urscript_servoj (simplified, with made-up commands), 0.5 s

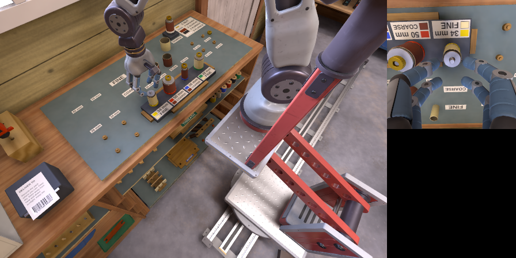R joints -29 20 124 0 37 -60, 666 211 939, 0 0 -100, 3 100 0, 35, tips 18 -25 147, 18 26 147, -18 24 147, -18 -24 147. Torso joints 402. Base. Camera 237 460 1444, 31 -38 -87, -77 -64 1
servoj([-0.5018, 0.3405, 2.1608, 0.0087, 0.6410, -1.0420])
rq_move(184)
set_thumb([0.018, -0.025, 0.147])
set_index([0.018, 0.026, 0.147])
set_middle([-0.018, 0.024, 0.147])
set_ring([-0.018, -0.024, 0.147])
set_torso([0.402])
set_base([0.000, 0.000, 0.0000])

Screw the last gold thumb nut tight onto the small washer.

servoj([-0.3081, 0.2325, 2.1675, 0.0031, 0.7389, -1.0945])
rq_move(185)
set_thumb([0.018, -0.026, 0.147])
set_middle([-0.018, 0.025, 0.147])
set_ring([-0.018, -0.025, 0.147])
set_base([0.000, 0.000, -0.0003])
